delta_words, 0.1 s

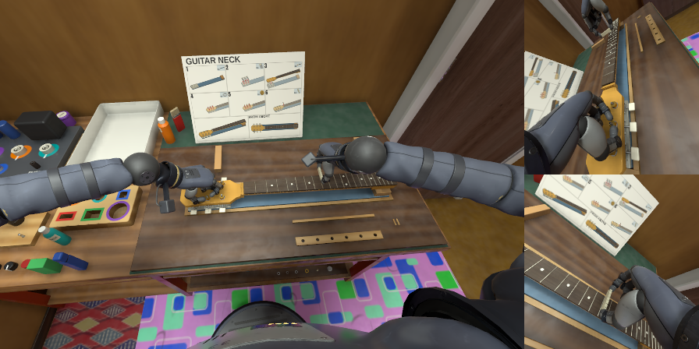R 174 523 387, -1 100 0, -8 0 100, 24, tips 16 20 124, 16 72 125, 6 45 63, -10 43 56, -22 42 51. L -160 582 337, 2 100 1, -87 2 -49, 5, tips 19 -32 107, 18 -59 109, 7 -44 63, -10 -42 56, -22 -41 51. Base. Head -9 54. Camera 1492, 0 81 59, 100 0 0

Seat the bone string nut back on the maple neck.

R right 0 close 16t501514498i501487497m500500500r500500500l501499500 L right 9 up 10 ccw 7 tipleft 1 open 6t500504501i499494499m500501505r500501504l501501501 B500500500
